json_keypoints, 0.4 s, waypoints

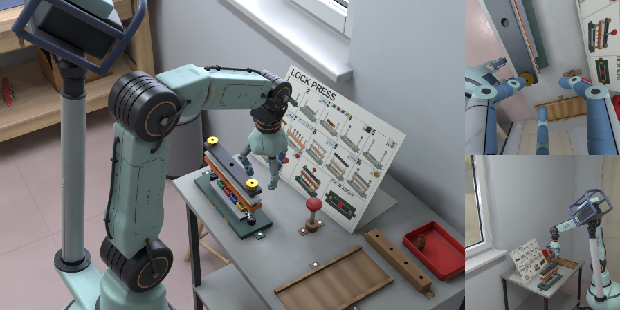R 349 37 995, 0 0 -100, 63 -78 0, 62, tips 0 -39 147, 34 19 147, -34 20 146. Base. Camera -353 -783 1990, 45 61 -65, 81 -59 0
{"arm": {"points": [349.0, 36.5, 1114.7, 323.3, 68.8, 994.8, 374.8, 4.5, 994.7], "thumb": [0.0, -39.3, 146.6], "index": [33.9, 19.4, 147.0], "middle": [-33.7, 20.3, 146.4]}, "base": [0.0, 0.0, 0.000]}

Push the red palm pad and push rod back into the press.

{"arm": {"points": [412.2, -12.5, 1081.5, 375.2, 4.2, 961.3, 450.3, -29.2, 961.7], "thumb": [0.0, -39.2, 146.6], "index": [34.0, 19.8, 146.9], "middle": [-33.6, 19.3, 146.4]}}
